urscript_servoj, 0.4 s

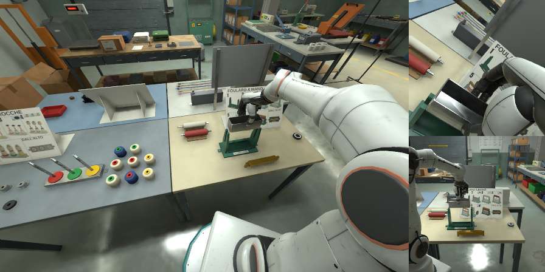R joints -9 1 108 9 44 -46, 606 155 1067, 0 0 -100, 86 51 0, 52, tips 22 30 176, 33 103 178, 8 103 178, -14 60 80, -31 59 73. Torso joints 477. Base. Camera 16 182 1542, 63 21 -74, 32 -95 0
servoj([-0.1538, 0.0117, 1.8824, 0.1649, 0.7712, -0.7988])
rq_move(158)
set_thumb([0.022, 0.030, 0.176])
set_index([0.033, 0.103, 0.178])
set_middle([0.008, 0.103, 0.178])
set_ring([-0.014, 0.060, 0.080])
set_little([-0.031, 0.059, 0.073])
set_torso([0.477])
set_base([0.000, 0.000, 0.0000])

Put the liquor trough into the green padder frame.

servoj([-0.1339, 0.0113, 1.9179, 0.2315, 0.7402, -0.8623])
rq_move(186)
set_thumb([0.024, 0.061, 0.169])
set_index([0.032, 0.087, 0.175])
set_middle([0.008, 0.087, 0.173])
set_ring([-0.014, 0.060, 0.079])
